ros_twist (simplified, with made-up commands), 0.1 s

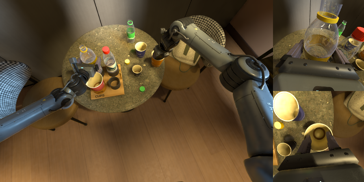R 685 -233 885, 31 5 -95, 17 -99 1, 52. L 675 174 955, 92 -23 -31, -24 -97 1, 91. Base. Camera 215 -9 1541, 36 -6 -93, -17 -99 0

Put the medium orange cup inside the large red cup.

right_twist: {linear: {x: -0.009, y: 0.011, z: 0.080}, angular: {x: 0.00, y: 0.00, z: 0.00}}
right_gripper: {position: 0.054}
left_twist: {linear: {x: -0.079, y: 0.023, z: 0.029}, angular: {x: 0.00, y: 0.00, z: 0.00}}
left_gripper: {position: 0.091}
cmd_vel: {linear: {x: 0.000, y: 0.000}, angular: {z: 0.00}}
